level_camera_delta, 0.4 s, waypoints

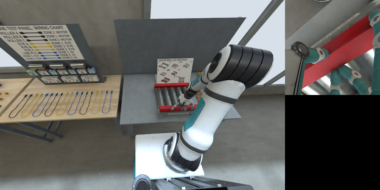R 347 741 432, -1 100 1, -4 -1 100, 29, tips 0 -24 145, 89 -29 145, 9 20 144, -8 20 144, -89 -29 145. Base. Camera 886, 0 80 60, 100 0 0

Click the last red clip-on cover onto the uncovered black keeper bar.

R499523503499499499484t500528483i500500500m491479487r507481488l499500500 B500500500
